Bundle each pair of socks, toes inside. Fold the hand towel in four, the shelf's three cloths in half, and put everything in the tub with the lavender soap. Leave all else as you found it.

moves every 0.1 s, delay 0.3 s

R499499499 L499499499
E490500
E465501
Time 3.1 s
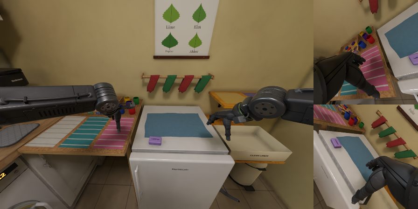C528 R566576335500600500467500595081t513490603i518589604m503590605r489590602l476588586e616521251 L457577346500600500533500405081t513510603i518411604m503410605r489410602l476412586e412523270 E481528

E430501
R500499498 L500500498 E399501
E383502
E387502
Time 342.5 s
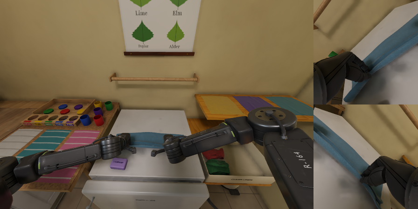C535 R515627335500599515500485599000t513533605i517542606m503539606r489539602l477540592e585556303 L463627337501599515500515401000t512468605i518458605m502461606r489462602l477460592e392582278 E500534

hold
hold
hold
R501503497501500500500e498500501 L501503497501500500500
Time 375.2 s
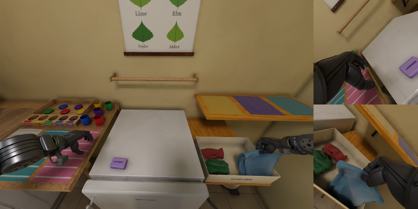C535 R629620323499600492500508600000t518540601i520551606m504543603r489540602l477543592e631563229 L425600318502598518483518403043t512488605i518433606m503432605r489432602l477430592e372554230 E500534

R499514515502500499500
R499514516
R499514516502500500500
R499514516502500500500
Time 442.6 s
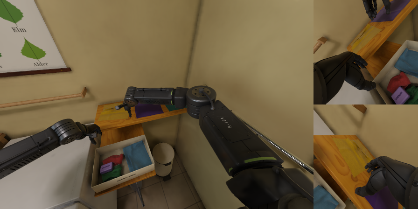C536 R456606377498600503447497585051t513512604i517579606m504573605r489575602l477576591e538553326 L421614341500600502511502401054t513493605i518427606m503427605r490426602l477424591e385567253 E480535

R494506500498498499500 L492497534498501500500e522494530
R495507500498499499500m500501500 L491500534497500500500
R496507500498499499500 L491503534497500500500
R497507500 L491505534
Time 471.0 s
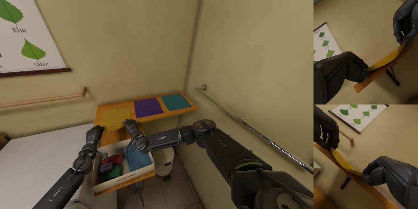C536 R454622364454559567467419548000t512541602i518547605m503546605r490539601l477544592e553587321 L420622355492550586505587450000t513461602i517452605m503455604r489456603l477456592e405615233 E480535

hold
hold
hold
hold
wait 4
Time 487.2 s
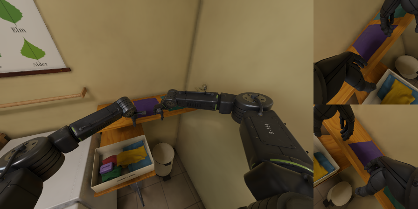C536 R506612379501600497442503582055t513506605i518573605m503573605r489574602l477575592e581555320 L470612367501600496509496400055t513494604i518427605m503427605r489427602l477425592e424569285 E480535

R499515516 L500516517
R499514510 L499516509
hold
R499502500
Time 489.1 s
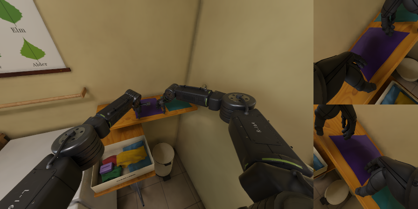C536 R509615393504600494443507582055t513506605i518573605m503573605r489574602l477576592e573557323 L473615382501600493509493401055t513495604i518427605m503426605r489427602l477425592e450565290 E480535

R499502498 L499502496
R500505498 L499505496
R500508498 L499508496
R500509498 L499508497
R499509498 L499508497
R499508497 L499507497
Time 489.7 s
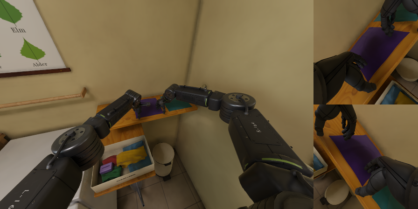C536 R509616393504600494443507582055t513506605i518573605m503573605r489574602l477576592e573558323 L473616382501600493509493401055t513495604i518427605m503426605r489427602l477425592e450566290 E480535

L499505496
R500502498
Rm501501500
hold
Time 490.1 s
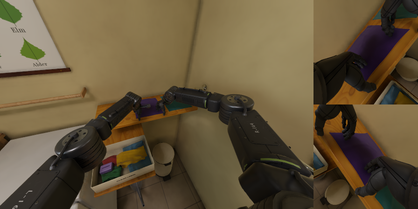C536 R509619393504600494443507582055t513506605i518573605m503573605r489574602l477576592e572559323 L473619382501600493509493401055t513495604i518427605m503426605r489427602l477425592e452567290 E480535

hold
R493500496 L493500494
R486500493 L487500491
R480500491 L481500488m501501501
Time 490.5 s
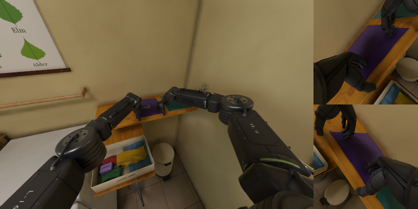C536 R509619393503600494443507582055t513505605i518573605m503573605r489574602l477576592e572559323 L473619382501600493509493401055t513495604i518427605m503426605r489427602l477425592e451567290 E480535

R478500490 L478500487i500499500
R478500490m500501501 L478500487
R479500490 L479500488
R480500490 L480501489m499500501
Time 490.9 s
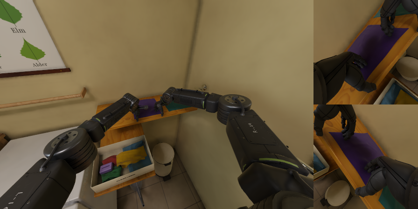C536 R505619391503600494443507582055t513505605i518573605m504573605r489574602l477576592e571559324 L469619380500600493509493401055t513495604i518427605m504427605r489427602l477425592e444568290 E480535

R479501490 L479501489
R479501490500500500500 L479501489
R479501490 L478501489m499499500
R478501490 L478501489
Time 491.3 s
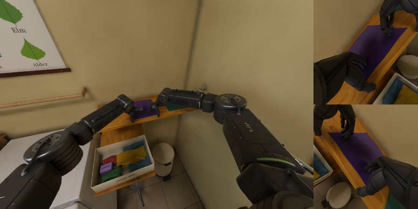C536 R499619389503600494443507582055t513505605i518573605m503573605r489574602l477576592e568559325 L463619377500600494509494401055t513495604i518426605m504427605r489427602l477425592e434569288 E480535

R479501490500500500500e485498503 L479501489500500500500
R479501490 L479501489e480499493
R479501490 L479501489
R479501490500500500500 L479501490500500499500
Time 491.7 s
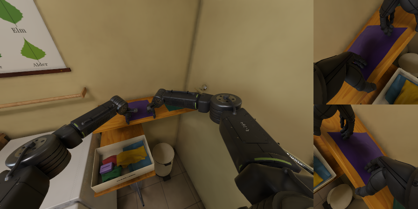C536 R492619386503600495443506582055t513505605i518573605m503573605r489574602l477576592e564559325 L456619374500600494509494401056t513495604i518426605m503427605r489427602l477425592e426570286 E480535

R479501489m500502500 L479501490
R479501489 L479501490
R480501490 L480501490500500500500
R486501493500500500500 L485501493
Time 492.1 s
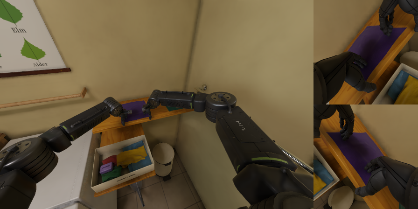C536 R485619384503600495443506582055t513505605i518573605m503573605r489574602l477576592e560558326 L449619371501600494508494401056t513495604i518426605m503427605r489427602l477425592e418569283 E480535

R492501495
hold
Rm501501501
Rm501500501
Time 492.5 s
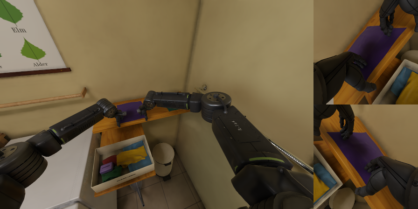C536 R480619381503600496443505582056t513505605i518573605m503574605r489574602l477576592e556558327 L444619369501600495508495400056t513495604i518426605m503427605r489427602l477425592e413570280 E480535

hold
R500502498503500502500 L499502497503500500500
R502503496507500505500 L500503494508500501500
R503505493511500507500 L501505492513499501500
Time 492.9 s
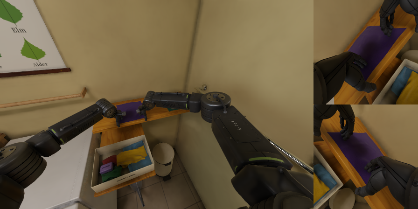C536 R479619381503600496443505582056t513505605i518573605m504574605r489574602l477576592e556558327 L443619369501600495508495400056t513495604i518426605m503427605r489427602l477425592e412570279 E480535

R504506491512500509500 L502506491515499501500m500500501
R503506490513499509500 L502506491516500501500
R503506491513499510500m499498500 L503506491517500501500
R503506491514499510500t500502500i500498500m499500500r500497500l500497500e519517495 L503507491517500501500i500501500m500503500e487514485
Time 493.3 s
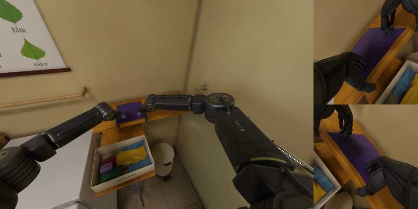C536 R480620380496600506443493582056t513505605i518573605m504575606r489574602l477576592e561560326 L444620368499600507509507401056t513495604i518426605m503425605r489427602l477425592e408572276 E480535

R503506492514500510500t500508500i500495500m500498499r500495500l500495500 L503507491517500501500
R502506492514500510500t500501500i500499500m500499500r500498500l500498500 L503507492517501502500t500499500m500500499r501501500l500502500
R502506493514500510500m500497500r500501500l500502500 L502506493517501502500t500493500i500504500m500501499r501505500l500505500
R502506493514500510500t500499500i500499500m500499500r500501500l500502500 L503506493517500501500t500499500i500501500m500502500r500501500l500501500
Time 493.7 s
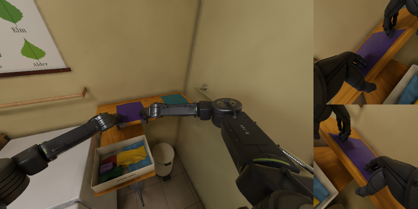C536 R480622378486597520444476579055t513506605i518573605m503576606r489573602l477573592e567564325 L444621366498597524509524403056t513495604i518427605m503425606r489427602l477425592e404576272 E480535

R502505494514500510500t500498500i500499500m500497500r500501500l500501500 L502505494517500501500t500496500i500504500r500503500l500501499
R502505494514500510500t501500500m500499500r500498500l500498500 L503505494517500501500t500491499i499507500m500504500r500504500l499501498
R502504494514500510500t500506500i500496500m500498500r500495500l500495500 L502505494517500501500t500501500i500502500r500499500l499496499
R501504494514500511500t501513499i500493500m500497500 L502505495517500502500t500501500i500501500m500501500r500500501l499498498
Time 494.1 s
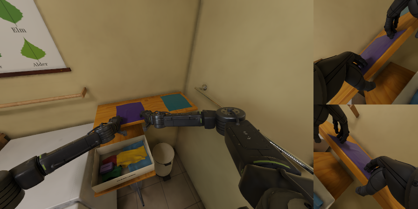C536 R481623377476590535448457574053t512508605i518572605m503574605r489572602l477573592e572572322 L445623365496590543508543410052t513491605i518428605m503426605r490429602l478431593e401582267 E480535

R501504495514500511500t500501500i500498500m500498500r501500500l500501500 L502505495517500502500t500504500m500502500r500498500l500497499
R501505496515500510500t500500499i500498500r500499500l500499500e502528487 L502505496517500502500t500499500m501500500r500503500l500503499e506523489
R501505497515500510500t499495500m500497500r500501500l500501500 L502504497518500501500t500492500i500504500m500502500r500504500l500504500e507522489
R500504498515500510500t500499500i500499500m500499500r500498500l500498500 L502503498518500501500t500498500i500503500m500502500r500502500l500502500
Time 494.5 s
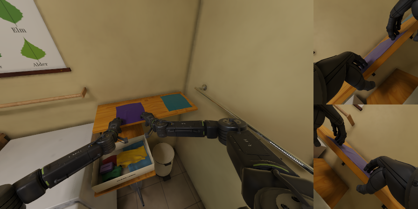C536 R481625375465579550455439565042t513516604i518569605m503571605r489568602l477569592e577585316 L445625364495579561507561421049t513490604i518429605m503428605r490430602l477429592e401593261 E480535

R499503498514500510500t500506500i500497500m500499500r500497500l500497500 L502503498518500501500t500497500m500501500r500503500l500502500
R499502497512500508500t501510499i500495500m500498500r500496500 L501503498514500501500t501490499i500507500m500504500r500504500l500503500
Rt500499500i500498500r500501500l500501500 L501501498509500501500t500502500i500502500m500503500r500499500l500499500
Rm500497500r500501500l500502500
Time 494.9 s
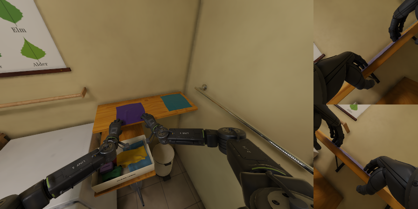C536 R481626375457567561462426555045t513512604i518569605m503570605r490568602l477569592e577591313 L446625364494567574506574433043t513486604i518431605m503430605r490433602l477432592e403598258 E480535

R500500499501500501500 Li500501500
Rm500499500 Lt500503500
Lm500501500
Rt500502500i500498500m500497500r500499500l500499500 Lt500498500i500503500m500503500r500502500l500502500
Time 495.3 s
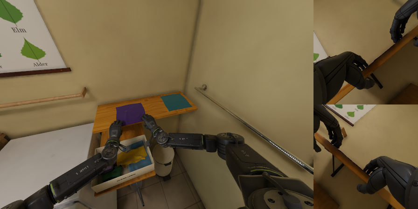C536 R480626375454559566466419548041t513513604i518567605m503567605r490567602l477569592e576596311 L446626364493559580506581441041t513486604i518433605m503433605r490433602l477432592e405602256 E480535

R500499500t500506500i500497500m500498500r500495500l500494500 Lt500494500m500501500r500506500l500505500
R500498500t500502500i500498500m500498500r500498500l500499500 L500499500t500498500i500502500m500502500r500502500l500502500
R499497500t500503500i500498500r500495500l500495500 L500498500t500497500i500502500r500505500l500504500
Rt501509498i500494499m500496499r500495500l500496500 Lt501492498i500506499m500504499r500504500l500504500
R499497500t500502500i500496500m500495500r500498500l500498500 L500497500t500498500i500505500m500505500r500503500l500502500
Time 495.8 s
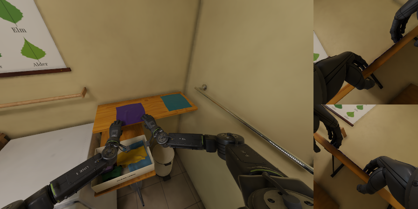C536 R480626375454559566466419548039t513515604i518566605m503567606r490564602l477566592e576596311 L446625364493559580506581441039t513485604i518434605m503433605r490435602l477434592e405603256 E480535

R500497499t500505500m500498500r500497500l500498500 Lt500497500i500502500m500501500r500503500l500502500
R500497499t499498501m500498500r500498500 L501497499t500492499i500506500m500503500r500503500l500502500
R500497499t500501500r500496500l500496500 L501497499t500498500i500504500m500504500r500504500l500503500
Rt500508498i500495499m500496499r500496500 Li500505500m500505500
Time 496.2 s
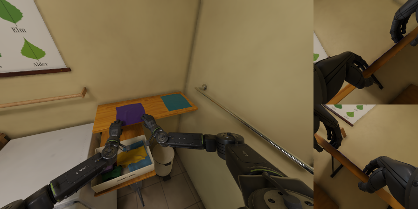C536 R480625376454559566466419548030t513520604i518563605m503563605r489562603l477563592e576596311 L446625364493559580506581441031t513480604i518437605m503436605r490438602l477438592e405602256 E480535

R500497499t500503500i500495500m500495500l500497500 L500497499t500501501i500505500m500505500r500504500l500503500
R500497499 L500497499t500502501i500503500m500503500l500503500
R499497499t500500501i500496500m500496500r500497499l500497500 L500497499t500496499i500504499m500502499r500504500l500504500
R499497498t500500501i500499500m500499500r500496500l500496500 L500497499t500499500i500503500m500502500l500502500
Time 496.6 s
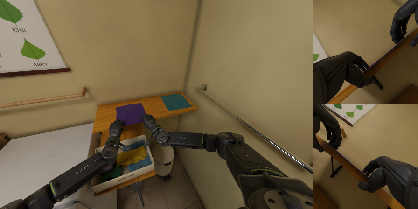C536 R480624375454559566466419548022t513525603i518559605m503559605r489558603l476559592e576595311 L446624364493559580506581441025t513478604i518440606m503440605r490442602l477441592e405602256 E480535

R500497498t501506498i500497499m500498499r500496500 L501497499t500498500i500502500m500501500r500504500l500503500
R500497497t500501500i500498500m500498500r500498500 L501497498t500493498i500505499m500502499
R500497497t500504500i500496500m500496500r500497500l501497500 L501497497t500497500i500504500m500504500r500504499l500504500
R500497497t499501501 L501497497t500497500i500505500m500505500
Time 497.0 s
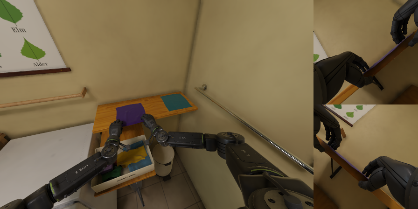C536 R480624375454559566466419548020t513524604i518556605m503557605r489554602l476556592e576595311 L446623364493559580506581441021t513476604i518443605m503443605r489445603l477444592e405602256 E480535

R500496497t500503500i500496500m500496500r500496500l500497500 L501497497t500500501r500504500l500503500
R501496497t500503500i500496500m500495500 L501497497t500498501i500505500m500505500
R501496496i500499500m500499500r500497500l500497500 L501496497t500497501i500506500m500505500r500504500l500503500
R501497496t501509497i500496498m500498499r500497500l500497500 L501496496t500496500m500505500
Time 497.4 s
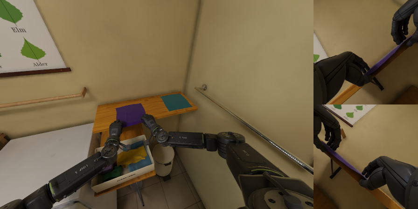C536 R480623375454559566466419548012t513528604i518552605m503553605r489551602l477552592e577595311 L447623364493559580506581441013t513473604i518448606m503447605r489449602l476448592e405602256 E480535

R500497496t502517493i499492497m500496498r500497500l500496500 L501497496t500496499i500504499m500501500r500504500l500505500
Rt502520491i499490496m500495498 L501498497t501487496i499508497m500504499r500505500l500506500
Rt499494503i500503502m500500501r500500499l500500499 Lt502480492i499512496m500505498r500505500
R500499498t500494502i500502501m500502501r500499500l500500499 Lt502481491i499511495m500506497
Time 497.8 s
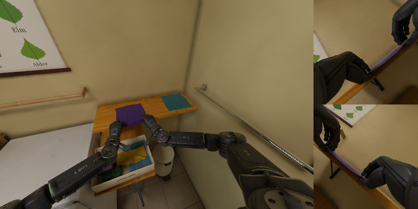C536 R480622374454559566466419548003t513533603i518548604m503550605r489547602l477549592e578595311 L447622363493559580506581441005t513470605i518452606m503452605r489453602l476451592e404602256 E480535

Rt500503499i500497499m500499500l500499500 Li499512495l501502500
Rt502515493i500491496m500495498r500498500l500498500 Lt503483492m501504498r500503499
Rt502518492i500490496m500494498
Rt499494502i500503501m500497501r500495500l500496500
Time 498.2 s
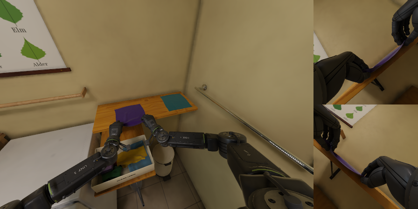C536 R480621374454559566466419548002t513534603i517549605m503549605r489546602l476547591e578594311 L447621363493559580505581441000t512463603i517454605m503455604r489457603l476456592e404601256 E480535

Rm500497501r500495500l500495500
Rm500497501r500495500
Rm500496500l501496500
Rm500495500
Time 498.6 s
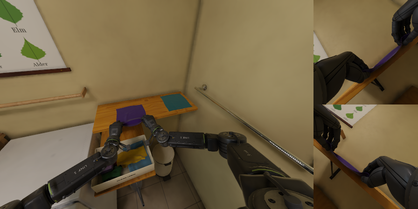C536 R480621374454559566466419548000t513536603i518549605m503545605r489543603l476544592e578595311 L447621363493559580505581441000t512463603i517454605m504455604r489457603l477457592e404601256 E480535

Rm500494499r501497499
Rt501505499i500498500m500498499r501500499l500503500
Rt502514495i500493498m501496497l500503500
Rt503521491i500489496m501493496
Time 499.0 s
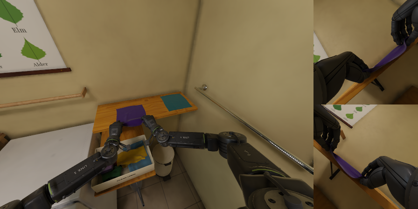C536 R480621374454559566466419548004t512530604i517551605m503543606r489540603l477540592e578594311 L447621363493559580505581441000t512463603i517454605m504455604r489457603l477457592e404602256 E480535

Rt502518492i500490496 Lr501504498
Rm501492496
hold
Rr500499500l500499500
Lr501503499
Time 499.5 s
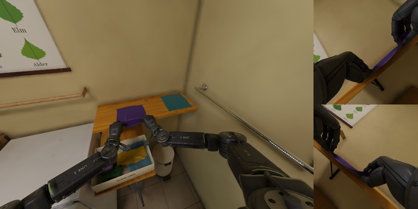C536 R480621374454559566466419548000t513539602i518548605m503543606r490541602l477543592e578594311 L447621363493559580505581441000t512463603i517454605m504455604r489458602l477457592e404602256 E480535

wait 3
R499493493498500499500 L500493492497500499500
R498486486495500497500 L499485484495500499500
R497480480494500496500 L498479478493500499500
R497477477493500495500 L498477475492500499500e479481493
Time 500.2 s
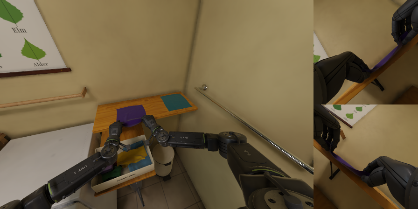C536 R480621374454559566466419548000t514539602i519548605m504544606r490541602l477542592e578594311 L447621363493559580505581441000t512463603i517454605m504455604r490458602l477457592e404601256 E480535

R497477474492500494500 L498477473491500499500
R497477474491500494500e503478509 L497477473490501499500
R497478473491500493500e503478509 L497478473488501499500
R497478472491499493500e500478509 L497478472488500499500
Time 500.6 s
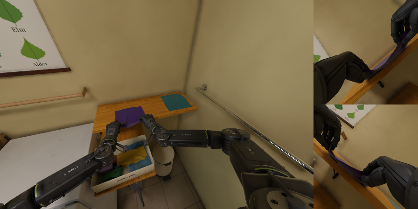C536 R479615367457565562463424554000t514539602i519548605m504543606r490540602l477542592e580591312 L447615356493565575507576435000t512463603i517454605m504455604r490461601l477457592e399598253 E480535

R498480472491499493500 L497480472488500499500
R499482472490500493500 L498482472488500500500
R499487474490500493500 L499488475488501500500
R500492476490500493500 L500492477488500499500
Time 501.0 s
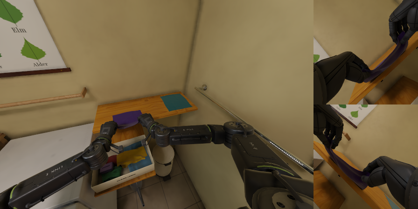C536 R479608357462576554457434562000t514539602i519548605m504543606r490540602l477542592e581582315 L446607345495576565507565424000t512463603i517454605m504455604r490461601l477457592e391589250 E480535

R500497479490500493500 L500496479488500499500
R500498481490500493500 L501498481488500499500
R500499482490500492500 L502499482487500499500
R501499483490500492500 L502500483487500499500
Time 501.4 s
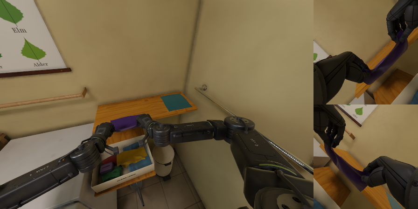C536 R479605350468583546453444568000t514539602i519548605m504543606r490540602l477542592e580579317 L445605338495583555507556417000t512463602i517454605m504455604r490461601l477457592e388585249 E480535

R502501484489500492500e493489506 L502501484487500499500i500513495
R502501486490500493500e494488506 L502501486488500499500
R502501490493500495500e496492504 L502501491491500499500
L502500495l500501500
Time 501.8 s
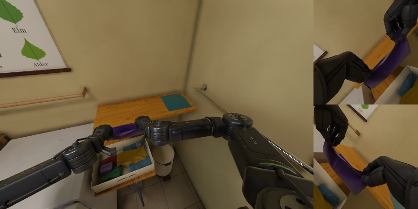C536 R479605344476590536448457574000t514539602i519548605m504543606r490540602l477542592e578577319 L446605332497590543508543410000t512462602i517454605m504455604r490461601l477457592e387582249 E480535

hold
hold
Lm500503499
hold
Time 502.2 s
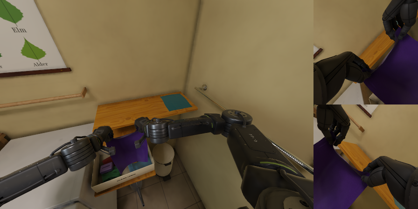C536 R480605341480594528446465577000t514539602i519548605m504543606r490540602l477542592e577574320 L446605329497594534509534406000t513463603i519454606m504456604r490461601l477458592e386579249 E480535

hold
R500500499
R501500500 Lm500503499
R501501500
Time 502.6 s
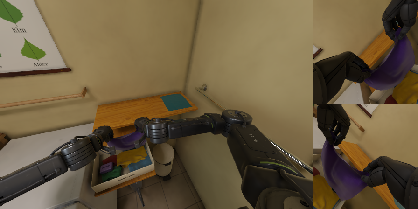C536 R480605341481594528446466577000t514539602i519548605m504543606r490540602l477542592e576574320 L446605329497594534509534406000t513463603i519454606m504456604r490461601l477458592e386579250 E480535

hold
Lt502483492
hold
hold
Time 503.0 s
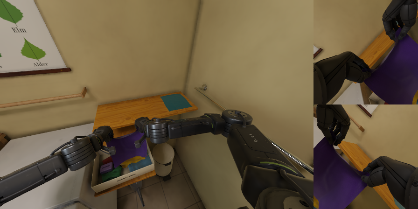C536 R480606341481594528446466577000t514539602i519548605m504543606r490540602l477542592e577574320 L446605329497594534509534406000t513463603i519454606m504457604r490461601l477458592e386579250 E480535

hold
hold
hold
hold
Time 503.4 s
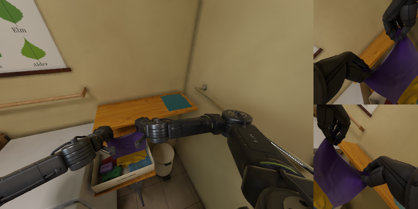C536 R480606341481594528446466577000t514539602i519548605m504543606r490540602l477542592e577574320 L446605329497594534509534406000t513463603i519454606m504457604r490461601l477458592e386579250 E480535

hold
hold
hold
hold
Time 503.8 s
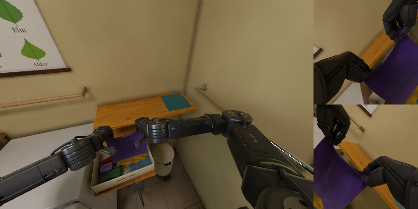C536 R480606341481594528446466577000t514539602i519548605m504543606r490540602l477542592e577574320 L446605329497594534509534406000t513463603i519454606m504457604r490461601l477458592e386579250 E480535

hold
hold
hold
hold
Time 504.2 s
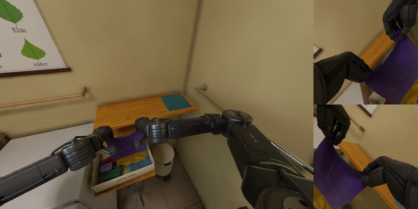C536 R480606341481594528446466577000t514539602i519548605m504543606r490540602l477542592e577574320 L446605329497594534509534406000t513463603i519454606m504457604r490461601l477458592e386579250 E480535

hold
hold
hold
hold
